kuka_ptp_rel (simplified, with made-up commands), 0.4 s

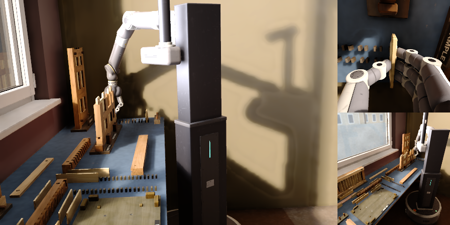R joints -6 78 0 64 -8 42 -64, 721 87 87, 3 4 -100, 54 84 5, 4, tips 0 -16 176, 30 12 178, 0 11 178, -30 11 178. Torso joints 983. Base. Camera -1325 981 529, 82 -53 -21, -55 -83 -4

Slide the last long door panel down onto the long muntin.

PTP_REL {A1 -2.00, A2 -8.65, A3 -3.03, A4 6.61, A5 3.08, A6 2.93, A7 4.72}
GRIP(0.0)
SET_torso({t1 -1.2})
